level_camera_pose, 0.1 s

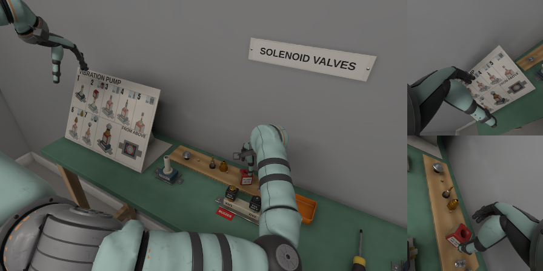R 148 533 585, 0 100 0, -6 -1 100, 58, tips 13 4 105, 20 74 106, 5 74 105. L -353 248 633, 0 100 0, -34 0 -94, 81, tips 13 10 103, 18 -89 104, 3 -90 105. Base. Camera 617, 1 58 81, 100 -1 0
R537633396500600500494499600058t500500500i500500500m500500500 L412562408500600500466500406081t500500500i500500500m500500500 B500500500

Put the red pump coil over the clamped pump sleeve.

R537637396500600500493499600058
